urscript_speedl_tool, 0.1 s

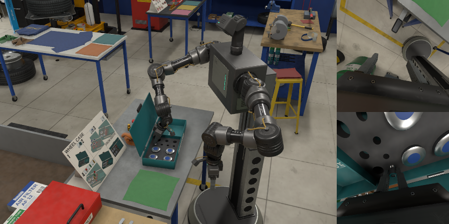R -99 1268 1624, -32 94 12, -36 0 -93, 20. L 187 1097 1090, 0 100 0, 2 0 100, 79. Base. Camera 2168, -1 54 84, 100 2 0

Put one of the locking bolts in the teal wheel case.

speedl(in_tool([0.011, 0.007, 0.020, 0.00, 0.00, 0.00]), a=5) # right
rq_move(254) # right
speedl(in_tool([0.000, 0.000, 0.000, 0.00, 0.00, 0.00]), a=5) # left
rq_move(71) # left
set_base([0.000, 0.000, 0.00])
